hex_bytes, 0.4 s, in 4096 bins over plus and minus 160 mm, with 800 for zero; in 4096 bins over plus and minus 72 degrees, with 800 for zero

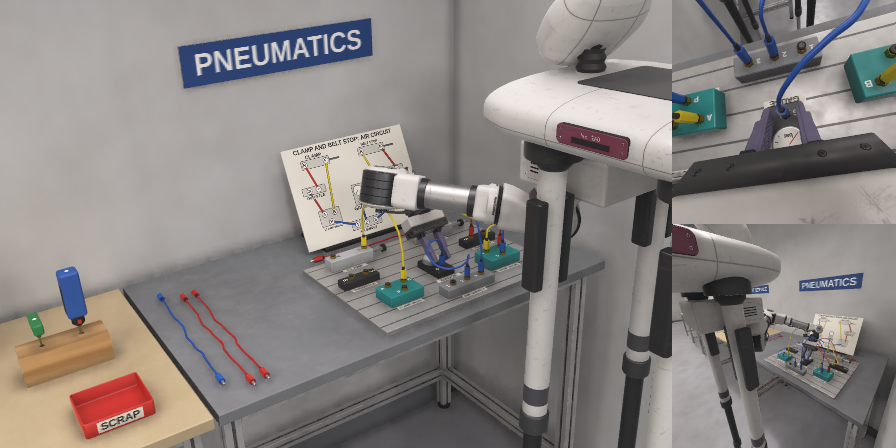R 219 829 1698, 35 75 -57, -85 0 -52, 31. Base. Camera 892, -2 39 92, 100 6 0

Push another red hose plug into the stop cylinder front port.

7A380F6467DC7C7827B6E800800800
